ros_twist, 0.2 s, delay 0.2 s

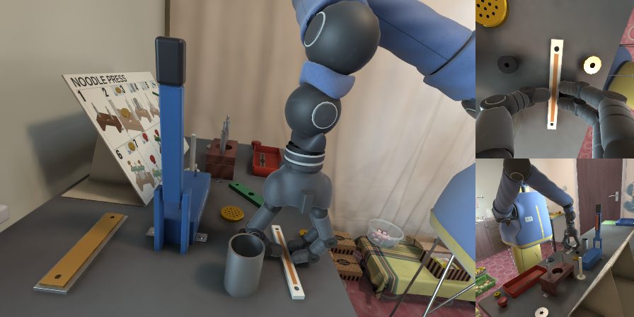R 496 98 8, -5 -2 -100, -94 -32 5, 11, tips 0 -18 159, 15 15 160, -15 15 160. Base. Camera 525 463 316, 21 -91 -36, -96 -27 12

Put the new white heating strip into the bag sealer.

twist: {linear: {x: 0.000, y: 0.002, z: 0.038}, angular: {x: 0.00, y: 0.00, z: 0.00}}
gripper: {position: 0.000}
thumb: {thumb_x: 0.000, thumb_y: 0.000, thumb_z: 0.000}
index: {index_x: 0.000, index_y: 0.000, index_z: 0.000}
middle: {middle_x: 0.000, middle_y: 0.000, middle_z: 0.000}
cmd_vel: {linear: {x: 0.000, y: 0.000}, angular: {z: 0.00}}
